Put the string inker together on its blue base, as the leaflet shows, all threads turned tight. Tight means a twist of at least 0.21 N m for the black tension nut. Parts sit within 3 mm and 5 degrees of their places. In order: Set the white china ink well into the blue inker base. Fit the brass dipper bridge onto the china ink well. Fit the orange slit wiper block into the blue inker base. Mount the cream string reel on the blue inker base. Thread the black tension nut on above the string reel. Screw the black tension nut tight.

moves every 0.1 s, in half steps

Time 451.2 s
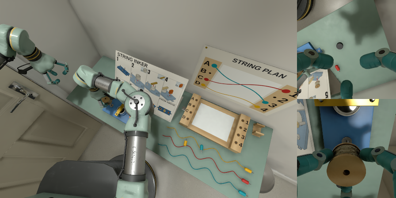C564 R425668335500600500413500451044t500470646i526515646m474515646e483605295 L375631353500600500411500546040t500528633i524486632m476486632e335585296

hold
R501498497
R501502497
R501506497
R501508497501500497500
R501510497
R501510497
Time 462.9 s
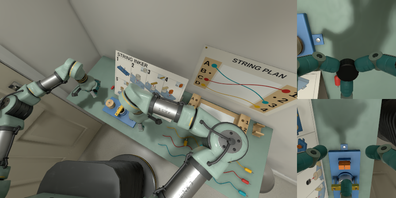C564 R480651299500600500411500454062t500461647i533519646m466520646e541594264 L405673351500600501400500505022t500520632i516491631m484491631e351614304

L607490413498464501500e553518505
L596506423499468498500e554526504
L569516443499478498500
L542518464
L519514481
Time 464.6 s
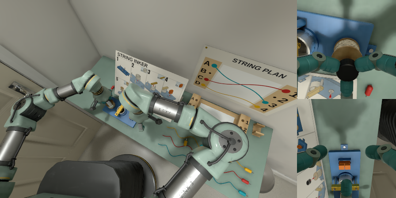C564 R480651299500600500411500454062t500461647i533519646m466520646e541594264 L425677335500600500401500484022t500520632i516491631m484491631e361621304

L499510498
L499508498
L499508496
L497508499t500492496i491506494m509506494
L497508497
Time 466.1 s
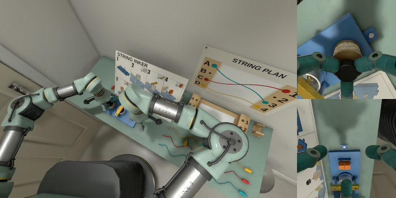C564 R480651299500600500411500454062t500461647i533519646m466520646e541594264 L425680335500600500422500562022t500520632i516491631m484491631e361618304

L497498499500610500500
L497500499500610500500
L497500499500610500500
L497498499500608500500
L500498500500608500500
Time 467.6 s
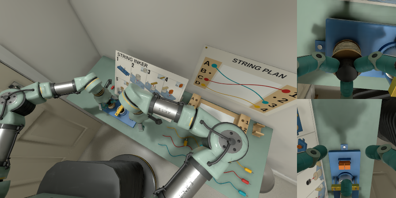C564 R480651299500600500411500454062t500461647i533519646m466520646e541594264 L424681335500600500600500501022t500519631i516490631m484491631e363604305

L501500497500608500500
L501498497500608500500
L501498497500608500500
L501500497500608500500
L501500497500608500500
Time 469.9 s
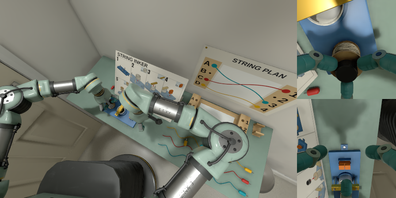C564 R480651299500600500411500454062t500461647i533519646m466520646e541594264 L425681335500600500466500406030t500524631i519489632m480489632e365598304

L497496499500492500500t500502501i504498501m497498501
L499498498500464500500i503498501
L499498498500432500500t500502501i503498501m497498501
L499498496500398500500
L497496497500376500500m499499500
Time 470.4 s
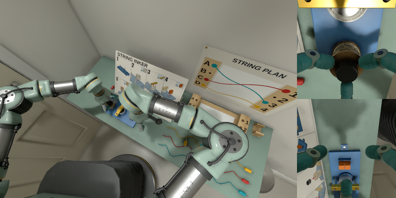C564 R480651299500600500411500454062t500461647i533519646m466520646e541594264 L425681335500600500508500400037t500527633i523487633m477487633e365599304

L497496497500364500500
L497496499500362500500
L497496499500360500500
L497496499502360499500
L497496497502360499500
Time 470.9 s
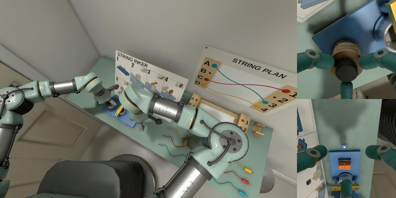C564 R480651299500600500411500454062t500461647i533519646m466520646e541594264 L425680335500600500591500458038t500527633i523487633m477487633e364601305

L497496497502362499500
L497496497500362500500
L499496498500362500500
L497496499500360500500
Re497502503 L499496498502360499500e496526501
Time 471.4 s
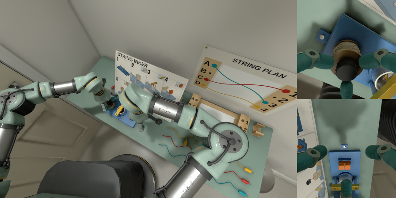C564 R480651299500600500411500454062t500461647i533519646m466520646e541594264 L425680335500600500582500557038t500527633i523487633m477487633e363604305

L497496497500360500500
L499498496500362500500
L497498499500362500500
L497498499502362499500
L497496499502362499500
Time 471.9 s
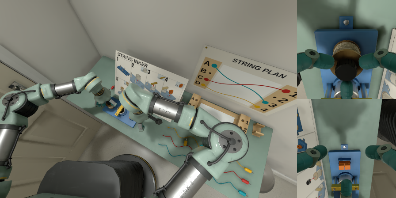C564 R480651299500600500411500454062t500461647i533519646m466520646e541594264 L425680335500600500491500600038t500527633i523487633m477487633e362609305

L499498496500362500500
L499498496500360500500
L499498498500360500500
L497498497500360500500
L497498497500362500500
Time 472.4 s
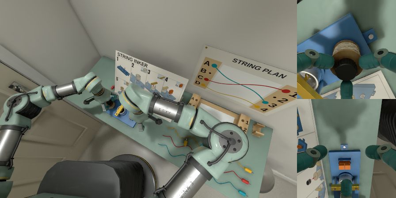C564 R480651299500600500411500454062t500461647i533519646m466520646e541594264 L425680335500600500409500541038t500527633i523487633m477487633e361614305

L497498497500362500500
L499496498502366499500e503534497
L499496498502380499500
L499498498500404500500t500494500i495502500m505502500
L497498499500442500500
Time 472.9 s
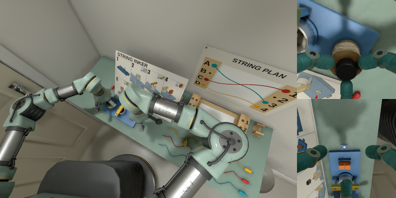C564 R480651299500600500411500454062t500461647i533519646m466520646e541594264 L425680335500600500411500455034t500524633i522487633m478487633e361620304

Li495503500m504502500
Lt500497500i496503500m504503500
Lt500498500i496503500m504503500
Lt500502499i499501499m501501499
Lt500499498i496503497m503502497
Lt500497497i493504495m506503495
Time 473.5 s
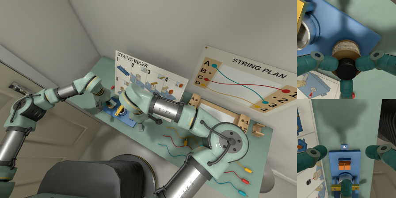C564 R480651299500600500411500454062t500461647i533519646m466520646e541594264 L425680335500600500414500450025t500521632i518490633m483490632e361620304

L497498497500510500500t500497498i494504496m505503497
L497496497500536500500t500498499i495503497m504502498
L497496497500568500500t500498499i494504496m505502497
L497496497500600500500t500497498i493504495m507503496
L497496497500620500500t500496498i492505495m508504496
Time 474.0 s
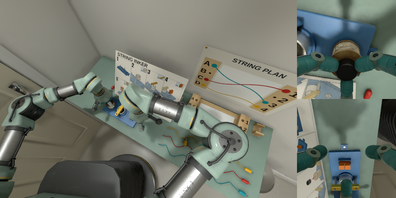C564 R480651299500600500411500454062t500461647i533519646m466520646e541594264 L425680335499600500400499490024t500520631i517490632m483491631e361618304

L497496497500630500500t500495498i491506494m509504495
L497496497499634498500t500494498i490507494m510505494
L497496497499636498500t500494497
L497496499500636500500
L497496499500634500500
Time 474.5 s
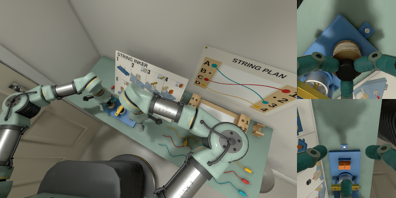C564 R480651299500600500411500454062t500461647i533519646m466520646e541594264 L425680335500600500439500579023t500520631i516490632m483491631e361612305

L497496499500634500500
L497496499500634500500m511505493
L497496499500636500500
L497496499500636500500
L497496499500636500500
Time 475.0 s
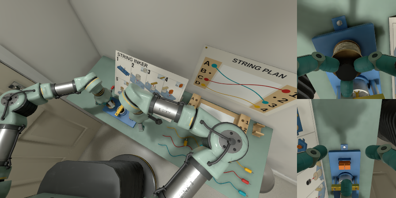C564 R480651299500600500411500454062t500461647i533519646m466520646e541594264 L425680335500600500535500594023t500520631i516490632m483491631e362607305

L497496499500634500500
L497496499500634500500
L497496499500634500500
L497496499499636498500
L497496499500636500500
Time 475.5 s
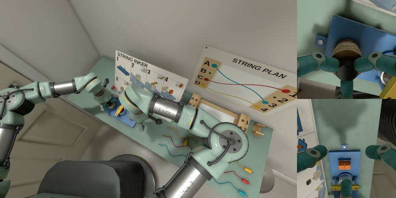C564 R480651299500600500411500454062t500461647i533519646m466520646e541594264 L425680335500600500598500519023t500520631i516490632m483491631e363603305

L497496499500636500500
L497496499500634500500
L499496496500634500500
L499496496500634500500
L499496496500636500500
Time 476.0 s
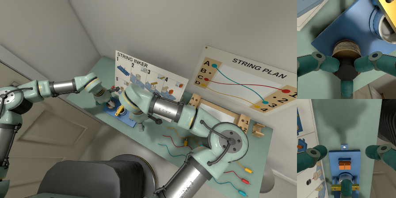C564 R480651299500600500411500454062t500461647i533519646m466520646e541594264 L425680335500600500568500427023t500520631i516490632m483491631e364600305

L497496497498636501500
L497496497500636500500
L497496497500634500500
L497496497500630500500
L499496496500616500500
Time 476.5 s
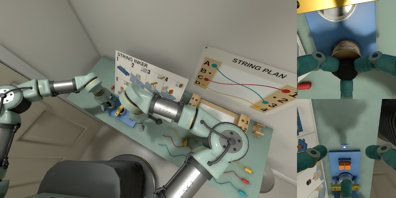C564 R481651299500600500411500454062t500461647i533519646m466520646e541594264 L425680335500600500474500403023t500520631i517491632m484491631e365597304

L499496496500592500500
L497496497500556500500t500495497m510504494
Lt500497498i493504495m507502496
Li492504495m508503496
Lt500495498i491505494m509504495
Lt500497498i493504495m507503496
Lt500498499i495503497m504502498
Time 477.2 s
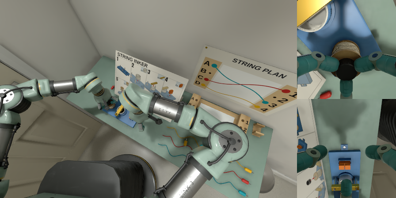C564 R480651299500600500411500454062t500461647i533519646m466520646e541594264 L425680335500600500445500417024t500521631i518490633m483490632e366597304

Lt500500499i499501500m501500500
Lt500501500i501500500m499500500
Lt500503500i502499500m498499500
Lt500504500i503498499m497498499
hold
Lt500501500
Li501499500m498499500
L499498498500492500500t500502501i503498501m497498501
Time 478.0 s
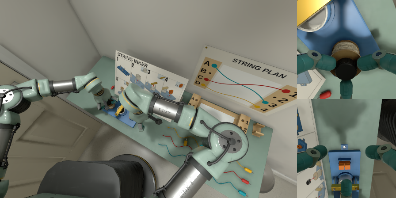C564 R480651299500600500411500454062t500461647i533519646m466520646e541594264 L424680335500600500445500417032t500524631i521488632m480488631e365597304

L499498498500466500500
L499498498500434500500
L497498497500400500500m498500501e496516501
L497498497502380499500
L497498497502368499500
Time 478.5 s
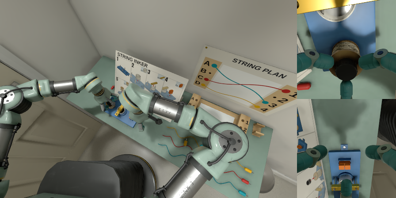C564 R480651299500600500411500454062t500461647i533519646m466520646e541594264 L424680335500600500493500400038t500526632i523486633m477487633e365598304

L497496499502366499500
L497496499500364500500
L497496499499366498500
L497498497500366500500
L497498497500366500500
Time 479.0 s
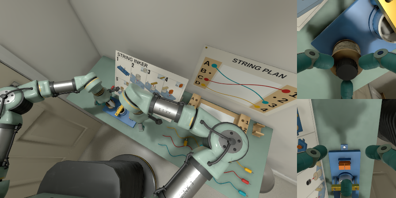C564 R480651299500600500411500454062t500461647i533519646m466520646e541594264 L424680335500600500581500441038t500527632i523486633m477487633e364600305

L499496496500364500500
L497496499502364499500
L497498499502364499500
L497498499502366499500e496524501
L499498496500366500500
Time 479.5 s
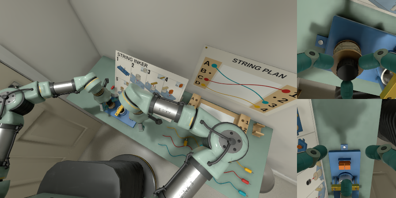C564 R480651299500600500411500454062t500461647i533519646m466520646e541594264 L424680335500600500592500539038t500527632i523486633m477487633e363603305

L499496496500366500500
L497498497500364500500
L497496499500364500500
L497498499500364500500
L497498499500366500500
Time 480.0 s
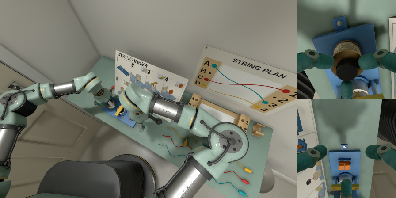C564 R480651299500600500411500454062t500461647i533519646m466520646e541594264 L424680335500600500515500599038t500527632i523486633m477487633e362608305

L499498498500366500500
L497498497500366500500
L499498496502366499500
L497496497502364499500
L499498496500364500500e501534497
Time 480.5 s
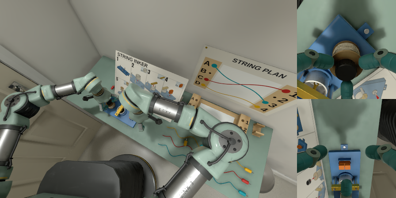C564 R480651299500600500411500454062t500461647i533519646m466520646e541594264 L424680335500600500424500565038t500527632i523486633m476487633e361612305

L499496498500364500500
L499498498500366500500
L499498498500372500500
L497498499500384500500
L497498499500408500500t500495501i495503500m505502500
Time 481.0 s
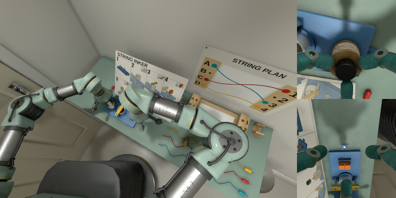C564 R480651299500600500411500454062t500461647i533519646m466520646e541594264 L424680335500600500404500472038t500527632i523486633m476487633e361618304

L497498497502444499500
Lt500495500m505502500
Lt500496500i495503500m505503500
L499496498500500500500i495503500m504503500
Lt500497500i500500499m504502500
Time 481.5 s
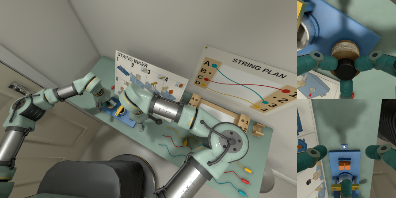C564 R480651299500600500411500454062t500461647i533519646m466520646e541594264 L424680335500600501414500450025t500520633i518489634m482490633e361620304

Lt500501499i498501498m502501499
Lt500497497i493504495m506503495
Lt500495496i489506494m509505493
L497498497i490506494m509505494
L497496497500508500500i491505495m508504495
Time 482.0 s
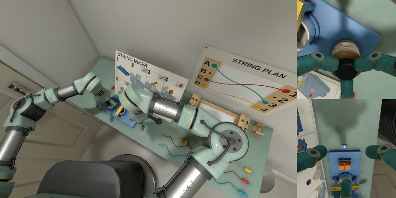C564 R480651299500600500411500454062t500461647i533519646m466520646e541594264 L425680335500600500414500450023t500520632i517490633m483491632e361620304

L497496497500534500500
L497496497500568500500
L497496497500600500500m509504495
L497496497499620498500
L497496497499632498500t500494497i490507494m511505494
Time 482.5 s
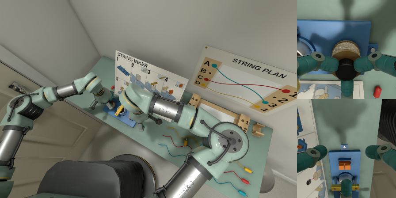C564 R480651299500600500411500454062t500461647i533519646m466520646e541594264 L425680335500600500400500509023t500519632i517490633m483491632e361617304

L497496497500634500500i489508493m512505493
L497496497500636500500t500493496
L497496497500634500500
L497496497500634500500m513505492
L497496497500634500500
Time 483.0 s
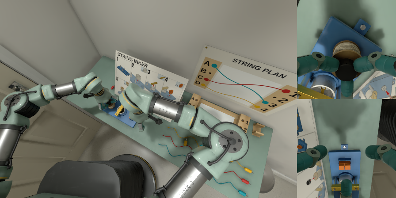C564 R480651299500600500411500454062t500461647i533519646m466520646e541594264 L425681335500600500447500585022t500519632i516490632m483491632e361611305

L497496497500636500500
L495496498500636500500
L495496498499636498500
L495496498500634500500
L496496499500634500500
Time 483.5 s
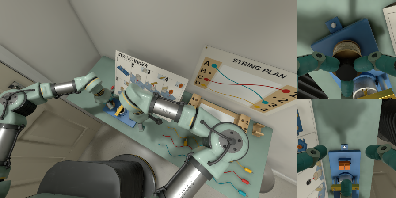C564 R480651299500600500411500454062t500461647i533519646m466520646e541594264 L425681335500600500553500585022t500519632i516491632m483491632e362606305

L496496499502634499500
L496496499499636498500
L496496499500636500500
L496496499500634500500
L497496499500634500500
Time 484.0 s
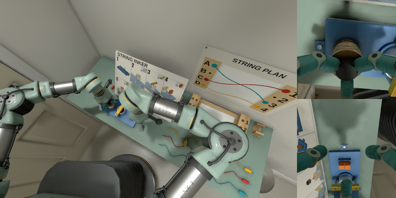C564 R480651299500600500411500454062t500461647i533519646m466520646e541594264 L424681335500600500600500499022t500520632i517491632m484491632e363602305

L497496499500634500500
L497496499500636500500
L497496499500636500500
L497496499499636498500
L497496499500634500500
